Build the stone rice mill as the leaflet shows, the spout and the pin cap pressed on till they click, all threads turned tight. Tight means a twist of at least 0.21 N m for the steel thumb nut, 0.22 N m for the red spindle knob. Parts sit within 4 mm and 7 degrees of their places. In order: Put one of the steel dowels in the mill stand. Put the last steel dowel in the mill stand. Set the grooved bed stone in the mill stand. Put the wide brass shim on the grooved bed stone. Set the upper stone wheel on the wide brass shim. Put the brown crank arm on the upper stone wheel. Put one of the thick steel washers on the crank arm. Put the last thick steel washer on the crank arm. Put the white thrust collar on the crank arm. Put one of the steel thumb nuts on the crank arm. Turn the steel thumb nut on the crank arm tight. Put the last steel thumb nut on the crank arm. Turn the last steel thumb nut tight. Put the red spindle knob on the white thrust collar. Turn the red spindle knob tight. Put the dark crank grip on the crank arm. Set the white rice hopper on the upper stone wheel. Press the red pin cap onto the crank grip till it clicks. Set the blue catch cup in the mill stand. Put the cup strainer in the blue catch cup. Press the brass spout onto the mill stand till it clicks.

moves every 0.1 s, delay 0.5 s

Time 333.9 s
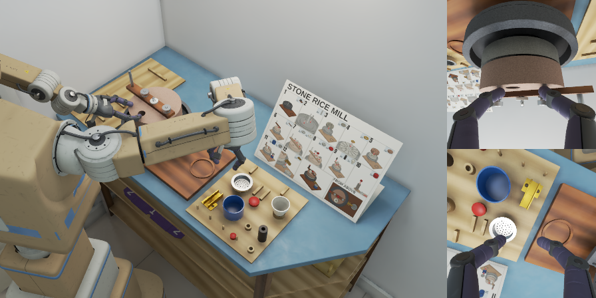C550 R506775463500600500412500547046t500469646i500531646e507677417 L426757510570558542448500585050t500534646i500468647e327688491

R511518489500510499500
R503513496500505499500
hold
R499500499
hold
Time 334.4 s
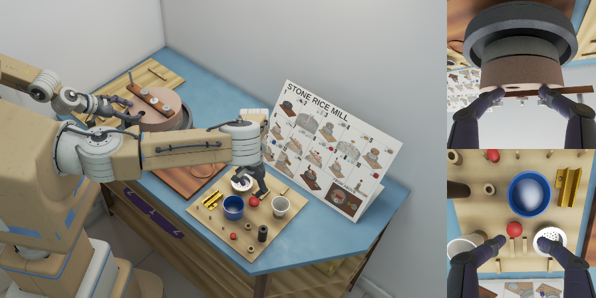C550 R525789449500600500435500576046t500469646i500531646e508683409 L426757510570558542448500585050t500534646i500467647e327688491

hold
hold
hold
R498498500 Li500497500
hold
hold
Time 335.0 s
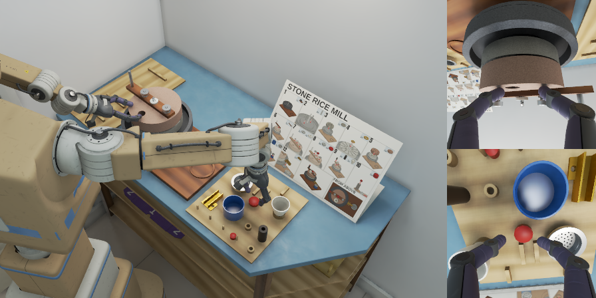C550 R525792448501600500438501578046t500469646i500531646e508685410 L426757510570558542448500586050t500534646i500467647e327688491

hold
R499509501501500501500
R500519503
R500520503e494512519
R499515501
R499508500
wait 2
